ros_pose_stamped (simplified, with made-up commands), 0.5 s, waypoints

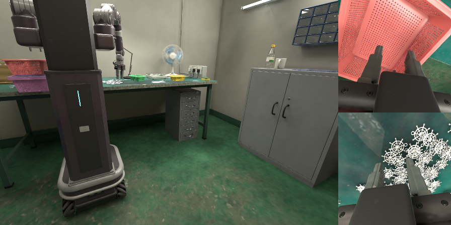R 432 -318 796, -3 10 -99, -59 80 10, 41. L 326 244 1014, -1 0 -100, 20 -98 0, 42. Base. Camera -1108 -65 963, 84 -43 -32, -45 -89 2
right_pose: {position: {x: 0.4321, y: -0.3184, z: 0.7959}, orientation: {x: -0.311, y: 0.949, z: 0.053, w: 0.000}}
right_gripper: {position: 0.0415}
left_pose: {position: {x: 0.3259, y: 0.2435, z: 1.0140}, orientation: {x: 0.995, y: 0.098, z: -0.006, w: 0.000}}
left_gripper: {position: 0.0419}
base: {forward: 0.0000, left: 0.0000, turn_left: 0.000}

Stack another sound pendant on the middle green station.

right_pose: {position: {x: 0.4322, y: -0.3246, z: 0.7825}, orientation: {x: -0.294, y: 0.954, z: 0.053, w: -0.002}}
left_pose: {position: {x: 0.3260, y: 0.2439, z: 1.0139}, orientation: {x: 0.995, y: 0.098, z: -0.006, w: 0.000}}
base: {forward: -0.0001, left: -0.0002, turn_left: 0.000}
